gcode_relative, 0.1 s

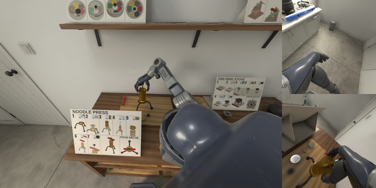R 491 -506 226, 0 1 -100, 68 73 1, 63, tips 15 8 125, 24 86 125, 7 86 125, -10 40 66, -21 39 59. L 366 458 433, 61 -37 -70, -10 -91 40, 96, tips 15 12 123, 21 -106 124, 4 -106 125, -13 -107 122, -28 -104 102. Base. Head -47 40. Camera 91 -62 688, 52 -56 -65, -73 -69 0

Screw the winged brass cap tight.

T1 G91 G1 X0.3 Y-0.1 Z0.2 A-0.1 B0.2 C5.2 S63.4
